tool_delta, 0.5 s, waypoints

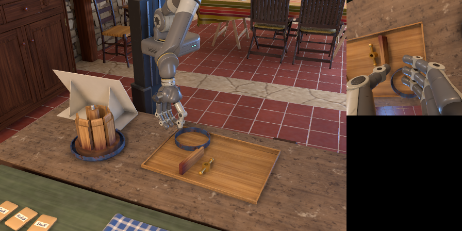R -25 787 1345, 5 98 -19, -74 17 65, 28, tips 0 -47 176, 30 4 174, 0 4 174, -30 4 174. Base. Camera 957, -1 49 87, 100 2 0

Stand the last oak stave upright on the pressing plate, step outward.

R460423569503500489499t500500500i500501501m500500500r500500500 B500500500
